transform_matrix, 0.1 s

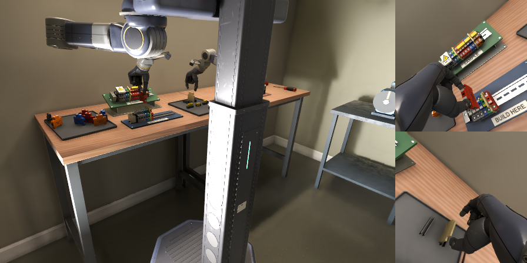R 558 -355 912, 4 0 -100, 100 7 4, 33, tips 15 13 124, 16 79 125, 6 44 74, -10 40 66, -22 39 60. L 424 50 969, 3 0 -100, -100 4 -3, 11, tips 15 -28 124, 15 -64 125, 6 -45 63, -10 -43 56, -22 -41 51. Base. Camera -579 570 1235, 70 -60 -39, -65 -76 3
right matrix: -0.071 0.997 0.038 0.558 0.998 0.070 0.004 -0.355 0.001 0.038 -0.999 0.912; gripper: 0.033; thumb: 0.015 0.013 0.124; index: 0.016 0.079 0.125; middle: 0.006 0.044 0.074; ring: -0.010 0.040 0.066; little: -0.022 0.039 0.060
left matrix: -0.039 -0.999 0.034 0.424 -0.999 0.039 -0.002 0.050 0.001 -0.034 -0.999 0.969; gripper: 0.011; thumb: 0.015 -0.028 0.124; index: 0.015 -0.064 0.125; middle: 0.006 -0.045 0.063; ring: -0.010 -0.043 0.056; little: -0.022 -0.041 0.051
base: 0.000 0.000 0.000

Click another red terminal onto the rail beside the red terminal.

right matrix: -0.070 0.997 0.038 0.557 0.998 0.070 0.004 -0.355 0.001 0.038 -0.999 0.911; gripper: 0.034; middle: 0.006 0.043 0.073; little: -0.021 0.039 0.060
left matrix: -0.004 -0.999 0.033 0.417 -1.000 0.004 0.000 0.012 0.000 -0.033 -0.999 0.957; gripper: 0.000; thumb: 0.016 -0.040 0.121; index: 0.016 -0.054 0.122; ring: -0.010 -0.042 0.056; little: -0.021 -0.041 0.051
